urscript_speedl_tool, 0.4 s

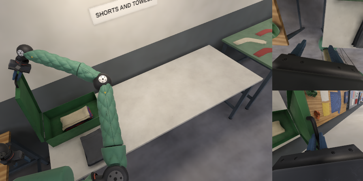R -865 641 750, -63 70 -32, -63 -71 -32, 12. L -888 1036 342, 0 100 0, 96 0 28, 76. Base. Camera 1317, -8 75 66, 99 11 0

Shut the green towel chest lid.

speedl(in_tool([0.001, -0.143, -0.078, 0.00, 0.00, 0.00]), a=5) # right
rq_move(235) # right
speedl(in_tool([0.000, 0.000, 0.000, 0.00, 0.00, 0.00]), a=5) # left
rq_move(80) # left
set_base([0.000, 0.000, 0.000])
